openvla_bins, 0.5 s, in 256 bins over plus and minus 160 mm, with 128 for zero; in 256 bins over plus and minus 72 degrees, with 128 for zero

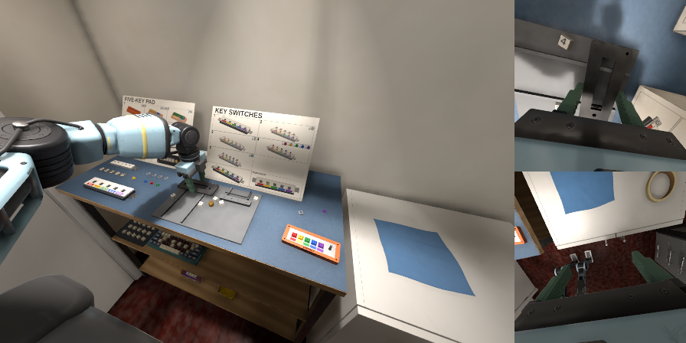R 454 168 225, 0 80 60, 95 19 -25, 110. L -232 49 668, -1 80 60, 32 -57 76, 60. Base. Camera 470, 0 -80 -60

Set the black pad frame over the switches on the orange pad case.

128 128 128 128 128 128 255 171 130 94 128 129 129 127 128 128 128
